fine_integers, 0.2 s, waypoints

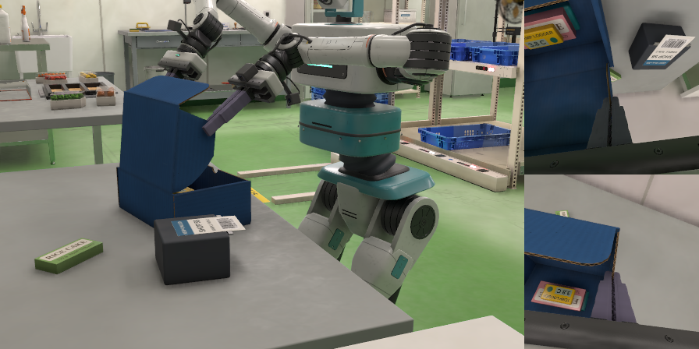R 593 -98 227, 67 4 -74, 8 -100 1, 2. L 589 172 228, 82 -3 -58, 4 100 1, 2. Base. Camera 1236 1295 473, -55 -79 -26, -82 57 0
59277,-9813,22692,-29166,-1171,-11157,207,58875,17219,22782,516,21843,-139,206,0,0,0

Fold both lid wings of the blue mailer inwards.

57985,-9235,21641,-28809,151,-12581,40,57644,16504,21718,-486,20924,197,37,1,3,4
